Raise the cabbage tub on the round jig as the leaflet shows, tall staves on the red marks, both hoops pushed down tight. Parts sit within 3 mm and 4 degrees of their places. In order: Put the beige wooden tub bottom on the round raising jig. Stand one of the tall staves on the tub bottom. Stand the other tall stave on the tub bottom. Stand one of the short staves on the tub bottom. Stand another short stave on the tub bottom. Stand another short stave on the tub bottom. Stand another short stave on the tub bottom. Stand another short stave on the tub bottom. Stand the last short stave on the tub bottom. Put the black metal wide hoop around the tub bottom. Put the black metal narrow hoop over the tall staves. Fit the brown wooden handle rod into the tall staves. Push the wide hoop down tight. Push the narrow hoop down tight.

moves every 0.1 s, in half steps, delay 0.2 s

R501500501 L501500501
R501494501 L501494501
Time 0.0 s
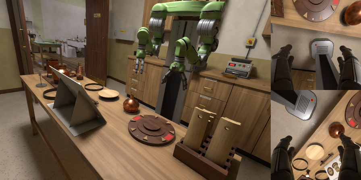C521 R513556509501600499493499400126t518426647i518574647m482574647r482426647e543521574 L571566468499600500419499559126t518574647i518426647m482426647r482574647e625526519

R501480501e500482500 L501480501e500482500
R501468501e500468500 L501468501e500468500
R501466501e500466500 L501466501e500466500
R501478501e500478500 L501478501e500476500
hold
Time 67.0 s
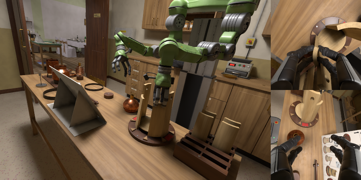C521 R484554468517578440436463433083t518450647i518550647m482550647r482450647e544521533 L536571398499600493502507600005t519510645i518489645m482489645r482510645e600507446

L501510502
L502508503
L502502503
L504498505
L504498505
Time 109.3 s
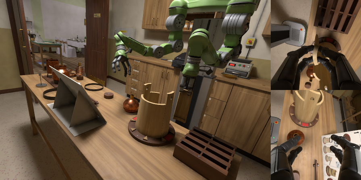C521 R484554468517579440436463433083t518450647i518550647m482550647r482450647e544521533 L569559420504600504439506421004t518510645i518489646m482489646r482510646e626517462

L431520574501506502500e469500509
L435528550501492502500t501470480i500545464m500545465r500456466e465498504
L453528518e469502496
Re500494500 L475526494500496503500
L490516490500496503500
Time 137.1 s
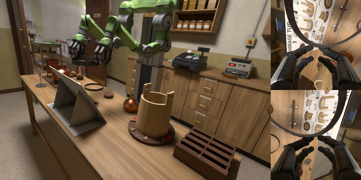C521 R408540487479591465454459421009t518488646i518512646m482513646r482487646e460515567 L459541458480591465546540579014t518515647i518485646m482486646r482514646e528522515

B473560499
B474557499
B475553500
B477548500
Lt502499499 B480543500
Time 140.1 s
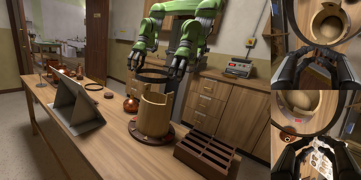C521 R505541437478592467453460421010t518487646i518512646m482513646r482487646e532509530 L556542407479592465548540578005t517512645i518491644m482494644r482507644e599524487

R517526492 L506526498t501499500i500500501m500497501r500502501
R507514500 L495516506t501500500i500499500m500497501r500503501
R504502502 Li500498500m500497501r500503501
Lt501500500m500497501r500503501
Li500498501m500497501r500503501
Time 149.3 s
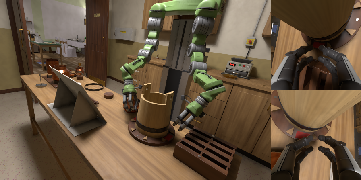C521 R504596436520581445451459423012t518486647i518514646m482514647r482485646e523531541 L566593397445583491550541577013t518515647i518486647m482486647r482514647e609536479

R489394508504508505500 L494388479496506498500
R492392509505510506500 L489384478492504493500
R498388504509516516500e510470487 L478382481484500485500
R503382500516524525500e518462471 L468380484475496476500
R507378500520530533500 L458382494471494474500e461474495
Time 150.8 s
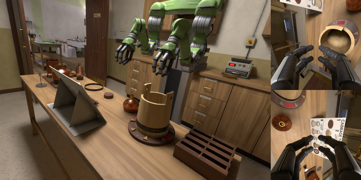C521 R477536466465585461443447437012t518486647i518514646m482514647r482485646e527521553 L528536420465585461557552563013t518515647i518486647m482486647r482514647e593526492

R470504537500500503500 L469502541498500501500e492506513
R486500518 L486502521e498502507
Le500500500
hold
hold
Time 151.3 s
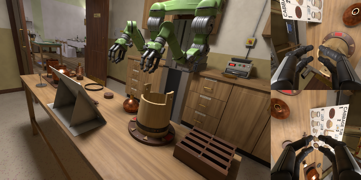C521 R468538477464584459444446438012t518486647i518514646m482514647r482485646e527522559 L518538431464584459557554562013t518515647i518486647m482486647r482514647e591529496

hold
hold
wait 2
L503498500
hold
hold
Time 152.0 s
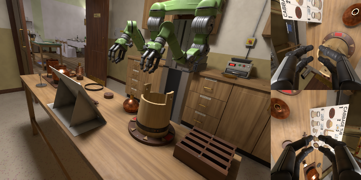C521 R468538477463584460444446438012t518486647i518514646m482514647r482485646e527522559 L519538431464584460557554562013t518515647i518486647m482486647r482514647e591528496

hold
R502500503 B500498500
B499494500
B498487500
B498479499
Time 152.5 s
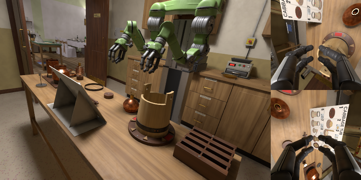C521 R468538477463584460444446438012t518486647i518514646m482514647r482485646e527522560 L518538432464584460557554562013t518515647i518486647m482486647r482514647e591528497

R496498508 B497472499
B496466499
B495460499
B495455499
B494451499
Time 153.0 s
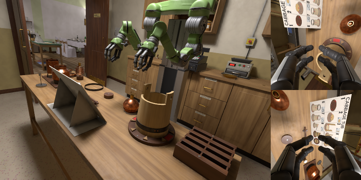C521 R457538490463584460444446438012t518486647i518514646m482514647r482485646e516522573 L507538445464584460557554562013t518515647i518486647m482486647r482514647e580528509

B494447499
B493442499
B493439498
B493437498
B493436498
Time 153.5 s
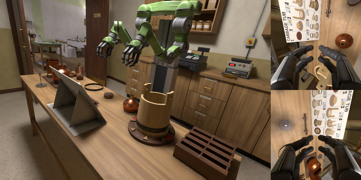C521 R437538514463584460443446438012t518486647i518514646m482514647r482485646e496522596 L487538468463584460557554562013t518515647i518486647m482486647r482514647e560528532

B492435499
B492435499
B492436498
B493438498
B493440498
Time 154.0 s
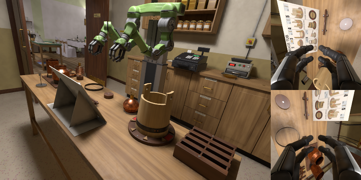C521 R412538542463584460443446438012t518486647i518514646m482514647r482485646e473522624 L462538496463584460558554561013t518515647i518486647m482486647r482514647e536528559

B493444499
B494448499
L504500499 B495452499
B495457499
B495462499
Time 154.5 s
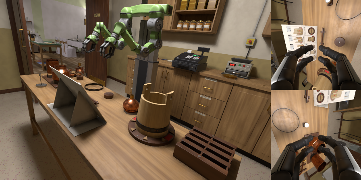C521 R392538567463584460443446439012t518486647i518514646m482514647r482485646e453522647 L441538520463584460558554561013t518515647i518486647m482486647r482514647e516528583

B496468499
B497475499
B498482499
B499489500
hold
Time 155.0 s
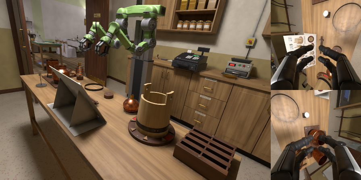C521 R381538580463584460442446439012t518486647i518514646m482514647r482485646e442522660 L430538533463584460558554561013t518515647i518486647m482486647r482514647e505528595

hold
hold
hold
hold
hold
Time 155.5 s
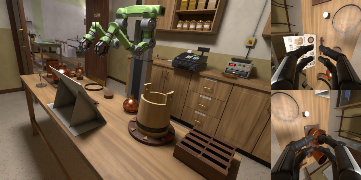C521 R381538579462584461443446439012t518486647i518514646m482514647r482485646e442522661 L431538533463584460558554561013t518515647i518486647m482486647r482514647e505528596

hold
hold
hold
R506522501t500504499i500498500m500496499r500502500 L505522503t500496500i500503500m500503500r500497500
R508548504502500499500t500506499i500496500m500494499r500504500 L505548506502500499500t500494500i500505500m500506500r500494500
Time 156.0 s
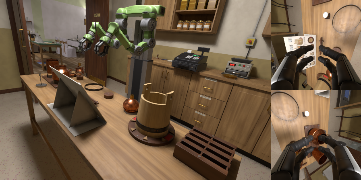C521 R381538580463584461442446439012t518486647i518514646m482514647r482485646e442522661 L430538533463584460558554561013t518515647i518486647m482486647r482514647e504528596

R512576506503500498500t500506500m500494500 L506576511503500498500t500494500i500505500
R515598506503500498500t500504500i500496500m500495500r500504500 L508596514503500498500t500494500i500505500m500506500r500494500
R516610508503500498500t500504500i500496500m500495500r500505500 L508610514503500498500t500495500i500505500m500506500r500494500
R516616508503500495500t500504500i500496500m500496500 L510616513503500498500i500505500
R516618508503500495500i500496500m500497500r500505500 L511618514505500496500t500495498i500507497m500507497r500493497
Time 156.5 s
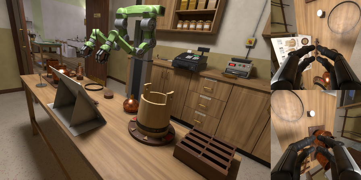C521 R384560581464586463441449438000t518493646i518509646m482507647r482490646e446529666 L432560536465586463559551563000t518506647i518492647m482493647r482507647e511536601

R516616508503500498500t500501499i500498499m500498499r500502499 L510618515505500496500t500485493i500520490m500521489r500479489
R516616508503500498500t500510495i500485493m500485493r500515493 L510618515503500498500t500490495i500512494m500513493r500487493
R515614506503500498500t500505498i500493497m500492497r500507497 L508614514503500498500t500496498i500505498m500506497r500494497
R514604504503500498500t500504499m500494498r500505498 L509602511t500497498i500504498m500505498r500495498
R510588503i500495498 L506586508i500505498
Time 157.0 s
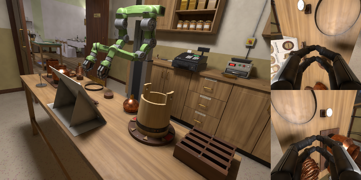C521 R388593583468589467439454436000t518495646i518507646m482505646r482493646e448537669 L434593539469589467561546565000t518505647i518493647m482494647r482506647e516542605

R505564503i500495498 L502564503500500500500
R502544503t500503498m500495497r500505498 L501544502t500497498
R501520502 L501522502i500505498
R501506502i500495498 Lm500505497r500495497
Rm500495498r500504498
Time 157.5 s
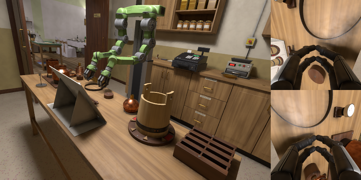C521 R389609583468589468439455435000t518495646i518507647m482505646r482493646e448540669 L435609540469589467561545565000t518505646i518493647m482494647r482506647e516544605

hold
Ri500496498 L501500502
R503510500 L504512502i500504498
R506524501499498498500 L507524502
R506530501 L506530501m500504498
R503528500m500496498 L503528500r500496498
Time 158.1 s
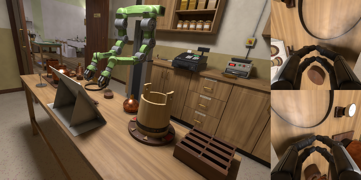C521 R389611583469589467439455435000t518495646i518508646m482505646r482492646e448540669 L435611540469589467561545565000t518506646i518493646m482494646r482506646e517545605

R503526500t500502499 L501526502
R503520500r500504498 L500520503t500497498
R506512498 L498512507
R511504494 L492502509
R509500493t500508496i500488495m500487494r500512495 L493502511t500492496i500512494m500513494r500487494
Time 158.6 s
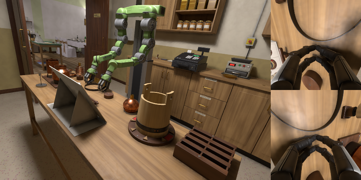C521 R390618582469589467439455435000t518495646i518508646m482505646r482493646e447541667 L435618540469589467561545565000t518505646i518493646m482494646r482506646e516546605

R508500494t500521487i500470481m500470480r500529481 L493500508t500479488i500530481m500530481r500470481
R508500494t500531477i500457464m500457463r500542465 L493500508t500469478i500543465m500543464r500457464
R506498495t500532476i500456462m500456461r500543463 L494500505t500468477i500544463m500544462r500456462
R506498495t500529479i500459467m500459466r500541468 L495498507t500470479i500542467m500542466r500459466
R506498495t501530479i500458467m500458466r500541468 L495498507i500543466r500458466
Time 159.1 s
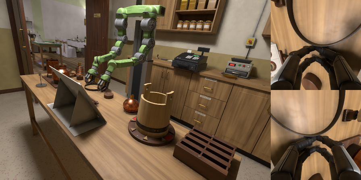C521 R392619581469589467439455435000t518497645i518506645m482504645r482494645e447541666 L433619542469589467561545565000t518503645i518494645m482495645r482504645e515545605

R506496495t501531478i500456464m500456463r500543465 L495498507t501469477i500544463m500544463r500457463
R506494495 L495496507i500545463m500545463r500456463
R505482493 L494484505
R505468493 L494468505
R505456493 L494456505
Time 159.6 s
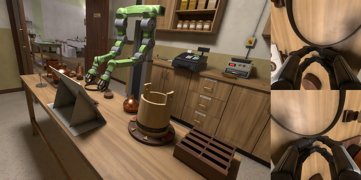C521 R393618581469589467439455435000t517497645i518506645m482503645r482494645e447541667 L433619543470589467561545565000t518503645i518494645m482495645r482504645e515545605

R506450495 L495448507
R506430495 L494430505
R506414495 L494414505
R505404493 L494404505
R505402493 L494402505
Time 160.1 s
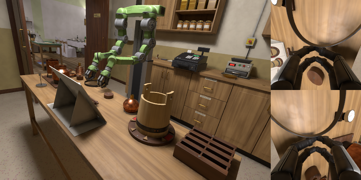C521 R393604581469589467439455435000t517497645i518506645m482503645r482494645e449538669 L433604542469589466561545565000t518503645i518494645m482496646r482504645e517543606

R505402493 L494402505e489490493
R506402495 L494400505
R506402495 L494400505
R506400495 L494402505
R506400495 L495402507
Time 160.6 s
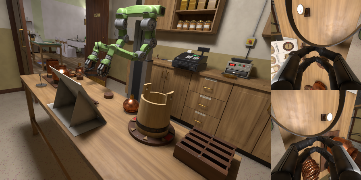C521 R392579581469589467439454435000t517497645i518506645m482503645r482494645e448532668 L433579542469589466561546565000t518503645i518494645m482496646r482504645e515539605

R506400495 L495400507
R506402495 L494400505
R502404493e482472468 L491402502
R490414485 L479412493
R476428476499500498500 L466428486e447468465
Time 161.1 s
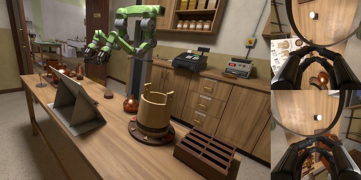C521 R392553580469589467439455435000t517497645i518506645m482503645r482494645e445525663 L433553542469589466561546565000t518503645i518494645m482496646r482504645e509531601

R470456472 L460458481501502502500e451480467
R475482474500500500500 L461484483e463486476
R488494484 L475494491e480492488
R502494493497500500500 Le493496495
hold
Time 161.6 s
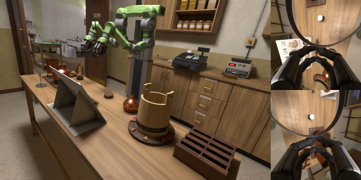C521 R385541575469589468438455435000t517497645i518506645m482503645r482494645e440520655 L425541537470589467561545565000t518503645i518494645m482496646r482504645e499526594

R509496498
hold
B500504500
B501510500
L498498504501502502500 B502517500
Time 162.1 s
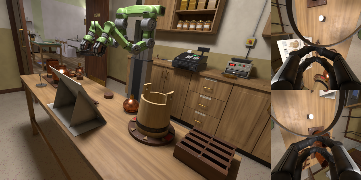C521 R385541575468589468438455436000t517497645i518506645m482503645r482494645e440520654 L425541537469589467561545565000t518503645i518494645m482496646r482504645e499526594

B503524500
B503531500
B503537500
B504542501
B505547501
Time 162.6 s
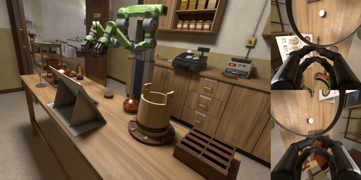C521 R393541566468589468438455436000t517497645i518506645m482503645r482494645e449520643 L433541527470589467561545565000t518503645i518494645m482496646r482504645e509526583

B506552500
B506556500
B506559501
B506562501
L499496506 B506564500
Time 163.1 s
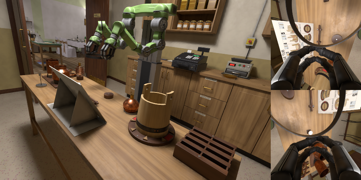C521 R411541544469589468438455436000t517497645i518506645m482503645r482494645e469520621 L452541506470589467561545565000t518503645i518494645m482496646r482504645e528526560

B506565500
B507565501
B507565501
B506563500
B506561500
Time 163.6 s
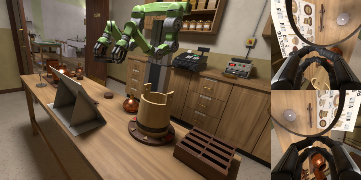C521 R435541516468589468439455435000t517497645i518506645m482503645r482494645e492520593 L476541478469589467561545565000t518503645i518494645m482496646r482504645e552526533

B506558501
B506555501
B505551500
B505546500
B504541500
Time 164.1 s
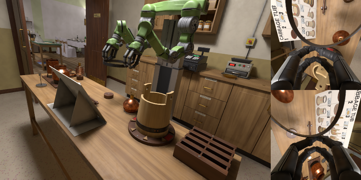C521 R457541491468589468439455435000t517497645i518506645m482503645r482494645e513520570 L498541453469589467561545565000t518503645i518494645m482496646r482504645e572526509

B503535500
B503529500
B503523501
B502516501
B500508500
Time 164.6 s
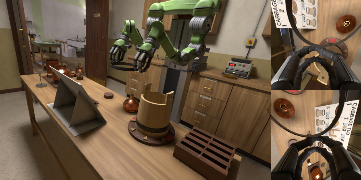C521 R470541476468589468439455435000t517497645i518506645m482503645r482494645e525520556 L511541438469589467561545565000t518503645i518494645m482496646r482504645e585526495

hold
hold
hold
hold
hold
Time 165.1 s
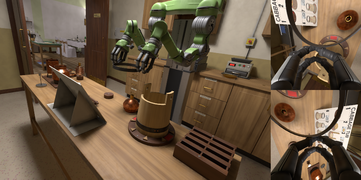C521 R472541474469589467439455435000t517497645i518506645m482503645r482494645e526520554 L512541436470589467561545565000t518503645i518494645m482496646r482504645e586526494

hold
hold
hold
hold
R525496483 L514496492
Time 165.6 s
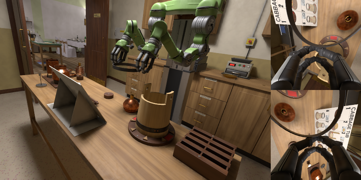C521 R472541474469589468439455435000t517497645i518506645m482503645r482494645e526520554 L513541436470589467561545565000t518503645i518494645m482496646r482504645e586526494

R546496464 L535496473
R565496447 L555496457
R578496434 L567496446
R584498432 L573498441
R584496432 L573496441
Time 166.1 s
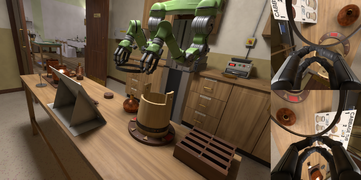C521 R481541466468589468439455435000t517497645i518506645m482503645r482494645e529518549 L522541428469589467561545565000t518503645i518494645m482496646r482504645e591526492

R582496433 L573496443
R581496435 L571496445
R581496435 L570496443
R581496435e513486472 L570498443e517502469
R576504441e523488454 L563506448e508502481
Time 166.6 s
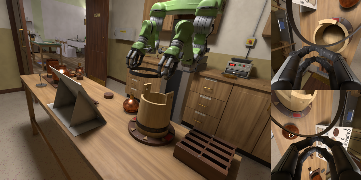C521 R502541449468589468439455435000t517497645i518506645m482503645r482494645e535513538 L543541411469589467561545565000t518503645i518494645m482496646r482504645e598526486

R565512450499498498500 L551514458
R541520471 L528522478
R520526490 L506526498
R507518499 L496516508
hold
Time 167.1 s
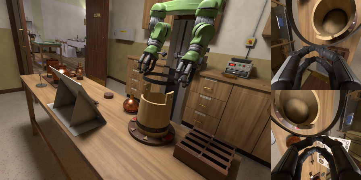C521 R516545437468589468439455435000t517497645i518506645m482503645r482494645e539513531 L557545399469589467561545565000t518503645i518494645m482496646r482504645e601527482

hold
hold
hold
R507508499 L495510506
R506518501 L495520509500500500500
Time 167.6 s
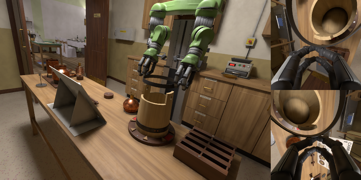C521 R516547437468589468439455435000t517497645i518506645m482503645r482494645e539513531 L557547399469589467561545565000t518503645i518494645m482496646r482504645e601528483

R504524502498498497500 L493524511
R504526502 L492526509501502502500
R506528501496498495500 L493528508504504505500
R506530498494496492500 L496532505505504506500
R506532498491494492500 L496534505506506508500
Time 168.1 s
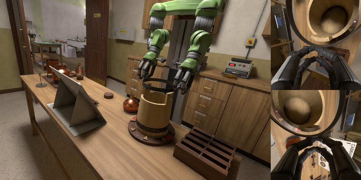C521 R516553437470589467439455435000t517497645i518506645m482503645r482494645e539516533 L557553399469590468561544565000t518503645i518494645m482496646r482504645e602530485

R504534499492494493500 L495534506506506508500
R504530499492496493500 L495532506505504506500
R504528499494496495500 L494530505504504505500
R504514499 L494518505
R506502498 L495504506
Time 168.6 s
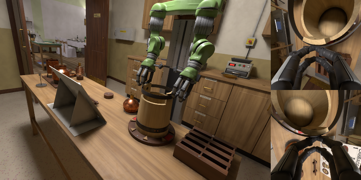C521 R516563437476589462439456435000t517497645i518506645m482503645r482494645e537522537 L557563399464589474561544566000t518503645i518494645m482496646r482504645e604533485

R506496498
hold
hold
hold
R506504498498500497500 L493508508
R506514498 L493516508
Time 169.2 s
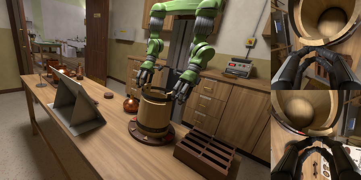C521 R516565437476589461439455434000t517497645i518506645m482503645r482494645e537522538 L557564399463589474561544565000t518503645i518494645m482496646r482504645e604533485

R506520498 L493520508
R506522498498498497500 L495520506
R506524498496498495500 L495520506499502498500
R506524498495500496500 L493520508
R504524499 L493520508497500500500
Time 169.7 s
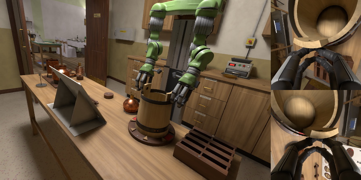C521 R516570437478589461438456435000t517497645i518506645m482503645r482494645e537524539 L557569399463589474562544565000t518503645i518494645m482496646r482504645e604535486

R506520498496498498500 L495520509497500500500
R506516498496498498500 L495518509
R506514498 L495514506
R506510498498500497500 L495512506500500500500
R506506498 L496508508499500498500
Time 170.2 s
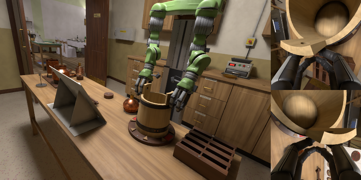C521 R516577437479589459438456435000t517497645i518506645m482503645r482494645e537526540 L556575399465589472562544564000t517502645i518494645m482496646r482504645e604536487

R506506498496500498500 L496508508
R506506498 L496508508
R506504498
L495504506
R506502498499498498500
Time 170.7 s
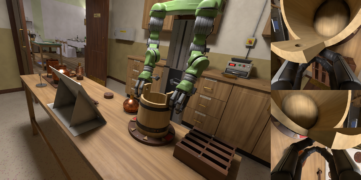C521 R516580437480588458437455436000t517498645i518506645m482503645r482494645e537527540 L556577399466590472562544564000t518502645i518494645m482496646r482504645e604537488

hold
hold
L496506508
R508500497500500500500 L496508508501502502500
hold
